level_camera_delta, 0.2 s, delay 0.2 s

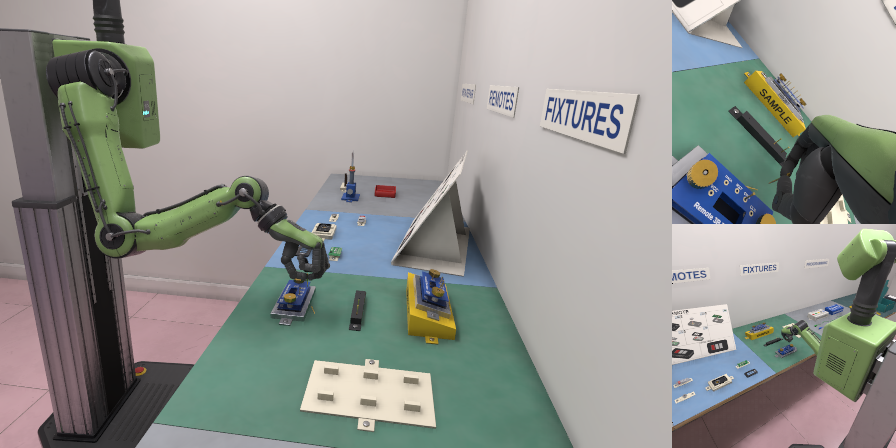R -41 407 840, 11 96 -27, 99 -14 -8, 0, tips 18 38 106, 19 52 108, 7 43 71, -10 40 63. Base. Camera 475, 1 31 95, 100 -4 0

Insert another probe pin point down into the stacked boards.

R474517497498499500501t500501499i500499499m500500500r500500501
